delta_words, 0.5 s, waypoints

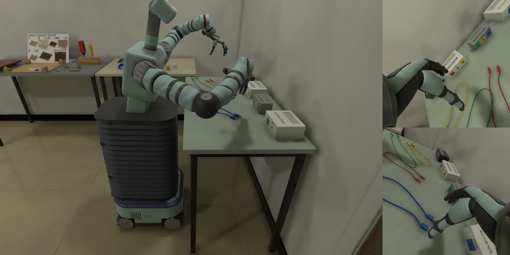R 238 401 1038, -20 97 17, 62 0 78, 74, tips 13 -6 104, 20 79 106, 5 83 105. L 168 273 1414, -3 100 1, -100 -3 5, 74, tips 13 6 104, 20 -79 106, 5 -83 105. Base. Camera 1343, 0 50 87, 100 0 0

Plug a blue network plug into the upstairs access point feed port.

R right 9 down 73 near 7 tipaway 0 close 35t500517500i500479500m500477500 L left 3 down 48 away 24 tipaway 6 cw 30 tipleft 11 close 35t500483500i500521500m500523500 B500500500
